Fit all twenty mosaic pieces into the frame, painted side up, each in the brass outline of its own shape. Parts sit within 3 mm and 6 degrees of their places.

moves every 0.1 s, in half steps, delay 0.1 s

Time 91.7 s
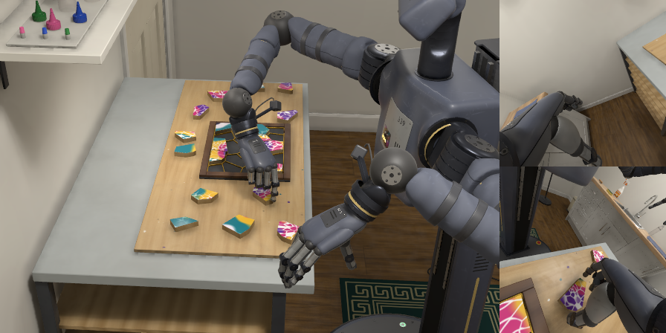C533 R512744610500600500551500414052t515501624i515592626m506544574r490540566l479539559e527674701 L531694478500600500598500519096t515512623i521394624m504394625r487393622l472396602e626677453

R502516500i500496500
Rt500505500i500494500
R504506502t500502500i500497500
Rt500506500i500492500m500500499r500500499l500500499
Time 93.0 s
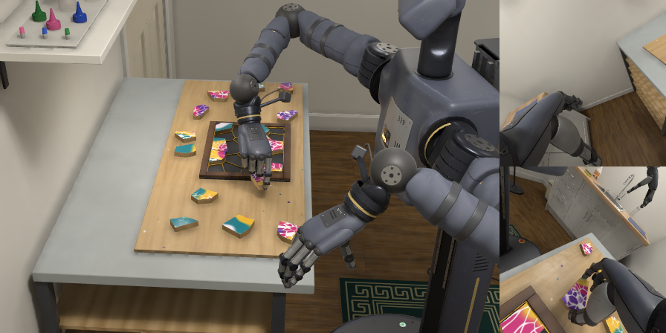C533 R510738616500600500519500402042t515507624i515584625m506544567r490540560l479540554e537671710 L531694478500600500598500519096t515512623i521394624m504394625r487393622l472396602e626677453

R484500558502594500500
R484500558500596500500m500500497l500501498
R484502558500596500500
R482502558500596500500m500501498r499501499l500501499
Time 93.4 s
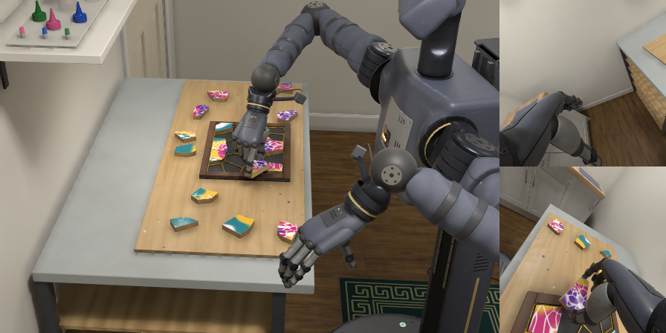C533 R506738629501600500453500412042t515507624i515584625m507544564r490541557l479541552e556675721 L531694478500600500598500519096t515512623i521394624m504394625r487393622l472396602e626677453

R482500558502596500500
R480500558502596500500
R480502558502596502500r500502499
R480502560502596500500e454486481
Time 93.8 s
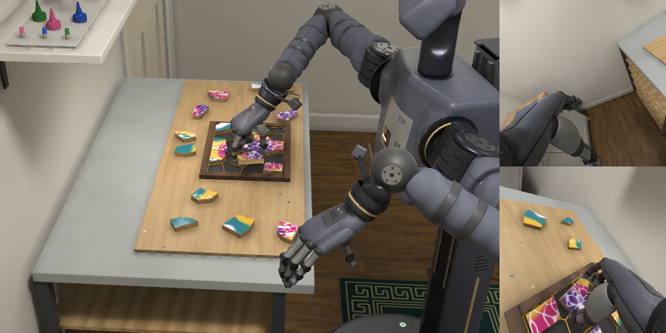C533 R502738641501600500407501463043t515507624i515584625m507545562r490542556l478542551e563677723 L531694478500600500598500519096t515512623i521394624m504394625r487393622l472396602e626677453

R480502560502596500500e441480476
R480502558502596500500e428482469
R482502558502596500500e428484465
R482504558502594500500e430486463
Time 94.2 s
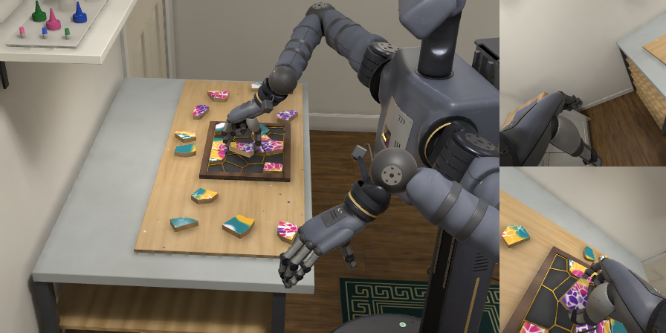C533 R497738654500600499406500533043t515507624i515584625m507545562r490543556l478542551e556675721 L531694478500600500598500519096t515512623i521394624m504394625r487393622l472396602e626677453

R484508554504586498500e434484465
R487512546502574498500
R491514531502554498500
R496516519502532498500
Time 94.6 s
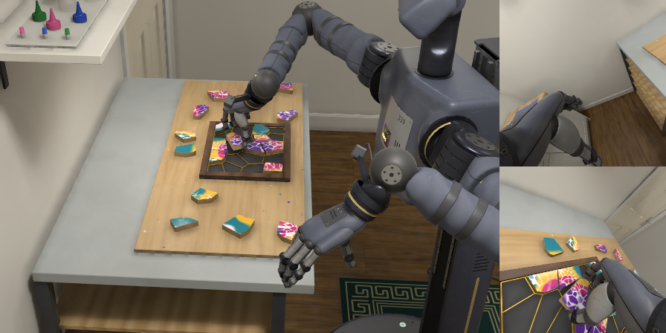C533 R493739665500600499443501582043t515507624i515584625m507545562r490543556l478542551e547673716 L531694478500600500598500519096t515512623i521394624m504394625r487393622l472396602e626676453

R499508508502514500500
R502504504
hold
R504502500500500500500
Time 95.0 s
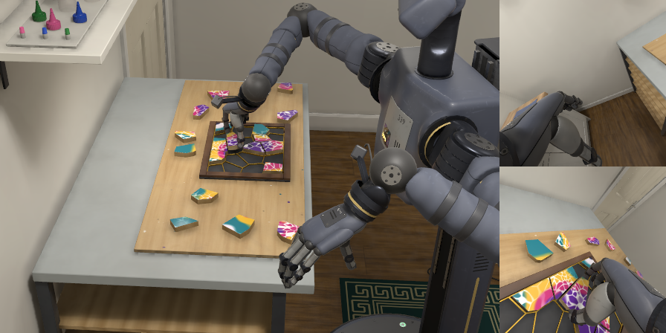C533 R493741668500600500456500590043t515507624i515584625m507545562r490543556l478542551e544673714 L531694478500600500598500519096t515512623i521394624m504394625r487393622l472396602e626676453

hold
R502500500
R502500502
R502506502
R502514502500498500500
R502516502
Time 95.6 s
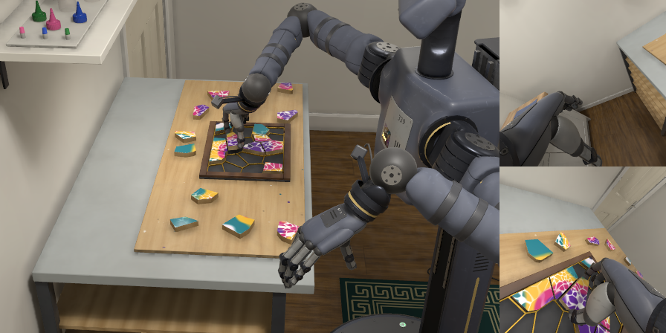C533 R493741668500600500456500590043t515507624i515584625m507545562r490543556l478542551e544674714 L531694478500600500598500519096t515512623i521394624m504394625r487393622l472396602e626676453

R502516502t501510500i501491500
R502514502t500503500i500497500
Rt500499500i500501500
R502504500t500498500i500502500
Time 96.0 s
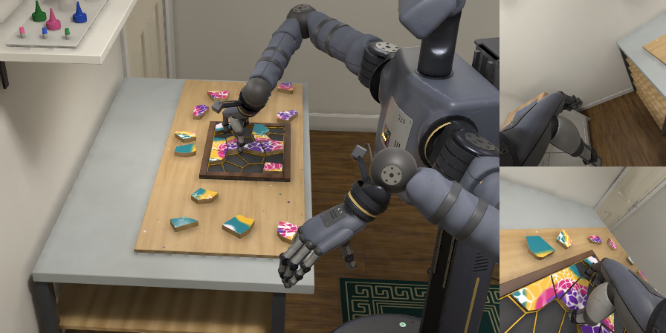C533 R493745668500600500455500589043t515507624i515585625m507545562r490543556l478542551e544674714 L531694478500600500598500519096t515512623i521394624m504394625r487393622l472396602e626676453

Rt500497500i500503500
Rt500497500
Rt500498500i500503500m500500501r500499501l500500501
Rt501500500m500499505r500498504l500499504
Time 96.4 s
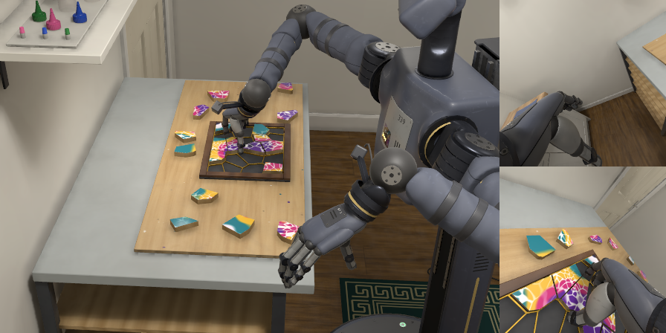C533 R492745668500600500455500589048t515503624i515588625m507545562r490543556l478542551e543675714 L531694478500600500598500519096t515512623i521394624m504394625r487393622l472396602e626676453

Rt500501500m500498507l500499503
Rm500498508r500499507l501498505
R504490502m500500506r500499505l500500503
R502480504t500504500i500496500m500501505r500499506l501499505
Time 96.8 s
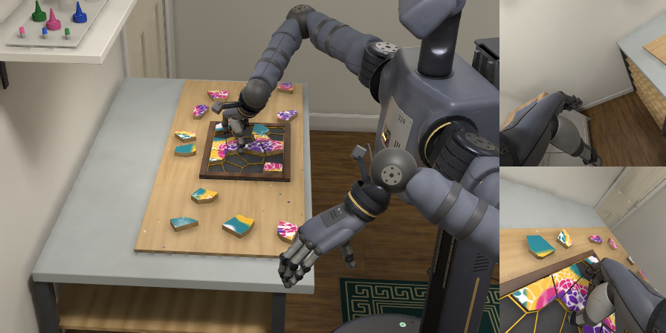C533 R492745668500600500455500590048t515503624i515590625m506543570r490541562l478540556e543675714 L531694478500600500598500519096t515512623i521394624m504394625r487393622l472396602e626676453

R496476515500492500500t500512500i500488500
R487478532500484500500i500488500
R472484559500470500500t500501500i500499500
R459492585500458500500t500504500i500495500m500500499r500500499l500500499
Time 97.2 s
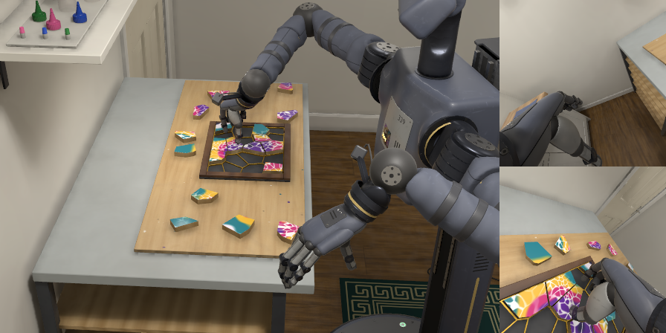C533 R490740673500600500448500585032t515514624i515579625m506544574r490540566l479539559e548674717 L531694478500600500598500519096t515512623i521394624m504394625r487393622l472396602e626676453

R451498604500450500500t500501500i500497500m499500500r500501500l500500501
R444500615498444502500t500503500l500500501
R442502619498442502500m500500501l500500501
R444506617500442502500t500505499i500494499m500500499r500500499l500500499
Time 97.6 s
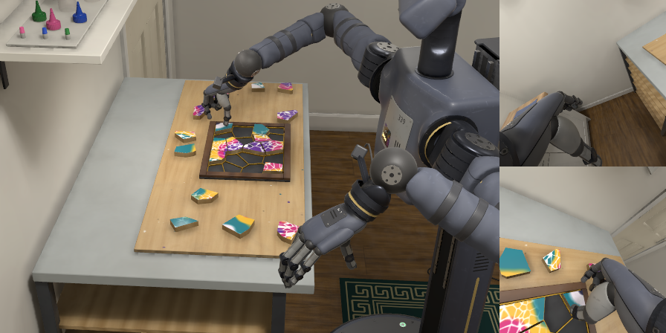C533 R479739695501600499420501560030t515515624i515576626m506544574r490541566l479539560e567678724 L531694478500600500598500519096t515512623i521394624m504394625r487393622l472396602e626676453

R447510606500446502500t501502500i499500500m501500500r500499500l501500500
R453516591500454502500t500504500i500497500r500499499l501500499
R467516566500468504500t500500501i500503500m500500501r500500501l501500500
R482516540500480504500
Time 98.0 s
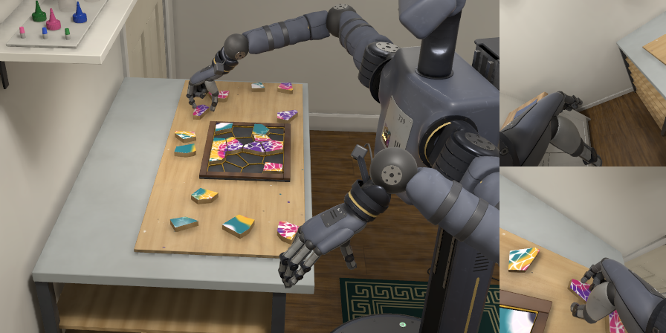C533 R468742716501600500404501528026t515518624i515574625m507544574r490540566l479539559e572678726 L531694478500600500598500519096t515512623i521394624m504394625r487393622l472396602e626676453

R494510519500490502500t500499500
hold
hold
Rr500500499
R502502500
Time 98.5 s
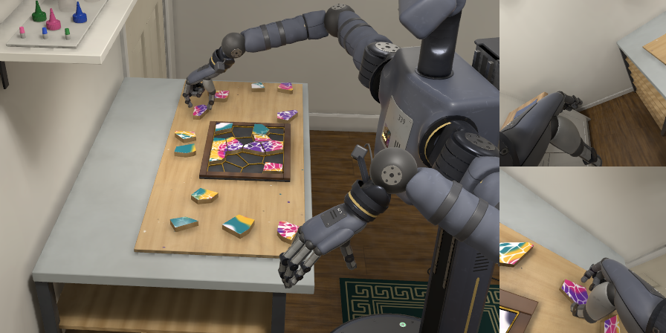C533 R466743720500600500402500521027t515517625i515576625m506544574r490540567l479539559e571678725 L531694478500600500598500519096t515512623i521394624m504394625r487393622l472396602e626676453

hold
R502504500
R502512500
R502518500t500505500i500492500
R502518500i500490500
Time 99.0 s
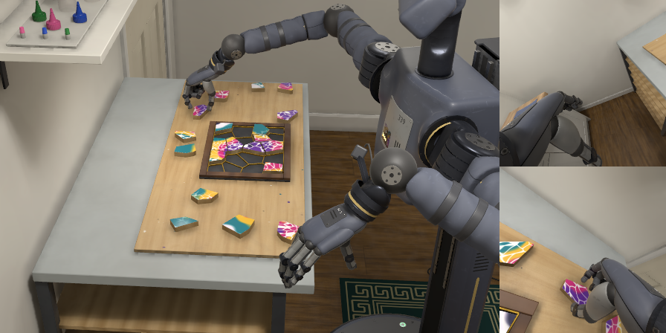C533 R466745720500600500402500521027t515518624i515576625m506544574r490540566l479539559e571678725 L531694478500600500598500519096t515512623i521394624m504394625r487393622l472396602e626676453

R502512500t500505500i500496500
Rt500501500i500501500
Rt500504499i500497499m500500499
R502502500t501508498i501491498m500500497r500500497l500500498
R502494500t501510498i501489498
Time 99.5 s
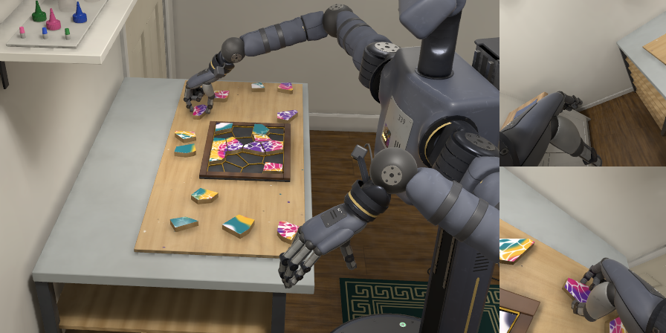C533 R466747720500600500402500521020t515522624i515571625m506544574r490540566l479539559e570678725 L531694478500600500598500519096t515512623i521394624m504394625r487393622l472396602e626676453

R502478500m500500497r500500497l500500497
R507466491498496502500t500510498m500500497r500500497
R514462476500490502500i501490498m500500497r500500497l501501498
R525470451500480500500t501511498m500500497r500500497l501501498
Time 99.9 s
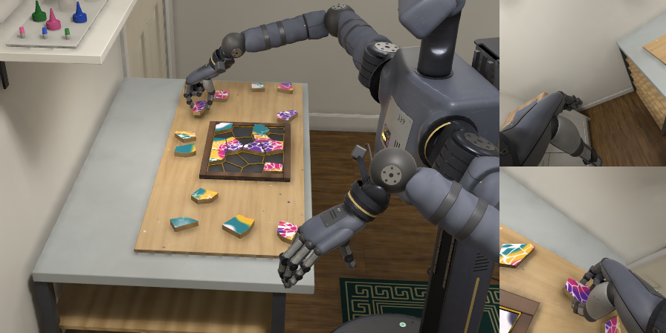C533 R466742718499600499402500519019t515523624i515569625m506544570r490540562l479539556e571678725 L531694478500600500598500519096t515512623i521394624m504394625r487393622l472396602e626676453

R534480422500468500500m500500497r500500497l500501498
R546490399500460498500m500500497l500500498
R552496382500452500500m500500497r500501497l500500498
R555502375498448500500
